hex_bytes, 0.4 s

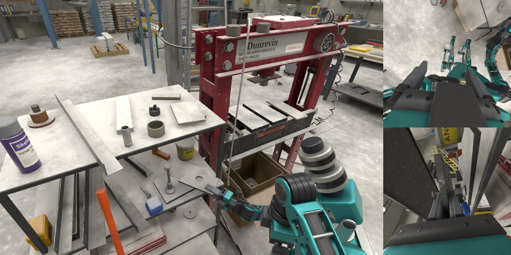R 76 828 691, -81 -8 59, -6 100 6, 16. L 208 550 283, 0 100 0, 30 0 96, 94. Camera 912, 0 56 83, 100 1 0

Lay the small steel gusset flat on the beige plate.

6BD3AE70F7F6551817FFF800800800800800800000
